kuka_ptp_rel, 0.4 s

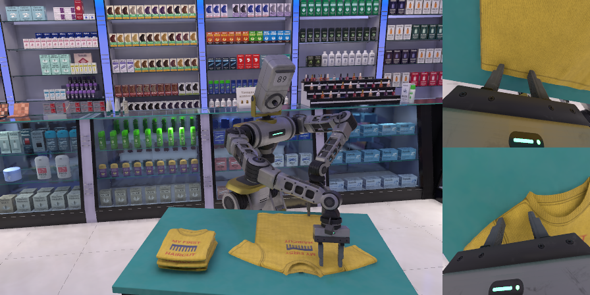R joints 78 29 -91 47 -105 73 -111, 616 -313 28, 14 -16 -98, -75 -66 0, 50. L joints 103 1 -126 99 -81 53 -138, 360 -24 26, 0 0 -100, -75 -66 0, 50. Torso joints 406. Base. Camera 1155 -1220 679, -75 62 -24, 64 76 -3

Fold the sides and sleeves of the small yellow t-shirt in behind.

R: PTP_REL {A1 -1.04, A2 -0.74, A3 -0.14, A4 -1.23, A5 -0.16, A6 -1.17, A7 -0.19}
L: PTP_REL {A1 -1.35, A2 -0.54, A3 -0.94, A4 -0.75, A5 -1.16, A6 -0.90, A7 0.45}
